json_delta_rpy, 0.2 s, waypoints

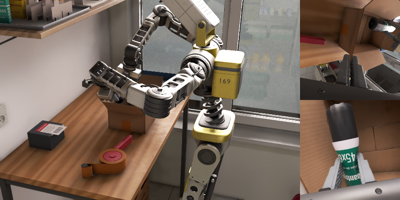R 419 -8 153, 21 -6 -98, -98 -1 -21, 28. L 348 261 242, 0 -64 -77, 0 -77 64, 4. Base. Camera -228 1520 873, 29 -86 -42, -95 -32 0

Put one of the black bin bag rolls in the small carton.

{"right": {"position": {"x": -0.1, "y": 0.0, "z": 0.3}, "grip": 0.24}, "left": {"position": {"x": -0.1, "y": 0.0, "z": 0.0}, "rotation": {"roll": 0.1, "pitch": 0.0, "yaw": 0.0}, "grip": 0.06}, "base": {"forward": 0.1, "left": 0.1, "turn_left": 0.0}}
